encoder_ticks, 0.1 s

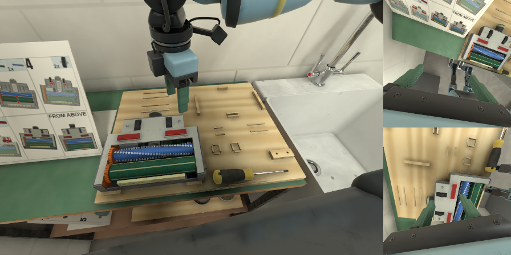R joints 148 18 -104 95 -63 83 147, 477 -38 170, 0 2 -100, -97 -26 0, 60. L joints 162 58 -89 114 128 -113 65, 357 278 311, 0 0 -100, 0 -100 0, 110. Torso joints 375. Base. Head -12 52. Camera 199 -16 409, 60 -13 -79, -21 -98 0
3734,2252,869,3127,1336,2994,3724,60,3889,2707,1040,3349,3507,764,2786,110,375,0,0,2048,1911,2639

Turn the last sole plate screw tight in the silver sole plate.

3759,2340,860,3196,1344,3008,3702,60,3887,2708,1039,3352,3506,766,2786,110,376,0,0,2048,1911,2639
